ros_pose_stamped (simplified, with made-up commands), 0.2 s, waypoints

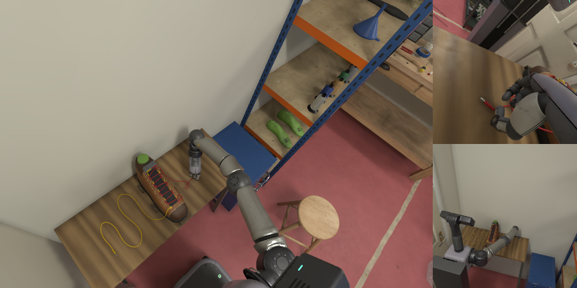R 522 -271 26, 0 0 -100, -74 67 1, 5, tips 14 27 91, 15 52 92, 5 37 62, -8 34 55. Base. Camera 251 88 1043, 27 -46 -84, -68 -71 17
pose: {position: {x: 0.5216, y: -0.2711, z: 0.0260}, orientation: {x: 0.408, y: -0.913, z: -0.003, w: 0.001}}
gripper: {position: 0.0050}
thumb: {thumb_x: 0.0144, thumb_y: 0.0267, thumb_z: 0.0905}
index: {index_x: 0.0151, index_y: 0.0519, index_z: 0.0919}
middle: {middle_x: 0.0051, middle_y: 0.0366, middle_z: 0.0623}
ring: {ring_x: -0.0082, ring_y: 0.0339, ring_z: 0.0553}
base: {forward: 0.0000, left: 0.0000, turn_left: 0.000}

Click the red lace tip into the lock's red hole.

pose: {position: {x: 0.5204, y: -0.2698, z: 0.0100}, orientation: {x: 0.396, y: -0.918, z: 0.003, w: 0.002}}
gripper: {position: 0.0045}
thumb: {thumb_x: 0.0145, thumb_y: 0.0268, thumb_z: 0.0905}
index: {index_x: 0.0144, index_y: 0.0517, index_z: 0.0920}
middle: {middle_x: 0.0047, middle_y: 0.0368, middle_z: 0.0622}
ring: {ring_x: -0.0082, ring_y: 0.0333, ring_z: 0.0558}
base: {forward: 0.0000, left: -0.0002, turn_left: 0.000}
